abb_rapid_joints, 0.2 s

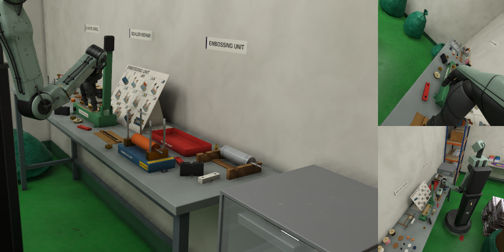R joints -82 6 118 30 -100 -56, 38 453 130, 8 10 -99, -84 54 -1, 65, tips 19 -1 149, 19 113 150, 8 53 90, -13 48 80. Torso joints 688. Base. Camera 1187 -993 534, -40 88 -26, 91 42 3
MoveAbsJ [-81.8,5.9,118.2,30.3,-99.7,-56.2], vmax, fine, tool0;
g_MoveTo 65.2;
Set_thumb [19.2,-1.3,148.7];
Set_index [19.4,113.3,150.2];
Set_middle [7.6,52.6,89.6];
Set_ring [-13.4,48.4,80.0];
Set_torso [687.5];
Set_base [0.0,0.0,0.0];

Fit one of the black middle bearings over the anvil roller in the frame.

MoveAbsJ [-87.3,8.6,112.9,31.7,-96.4,-60.6], vmax, fine, tool0;
g_MoveTo 64.6;
Set_thumb [19.4,-0.6,148.8];
Set_index [19.6,113.2,150.2];
Set_middle [7.6,52.6,90.0];
Set_ring [-13.4,48.8,79.9];
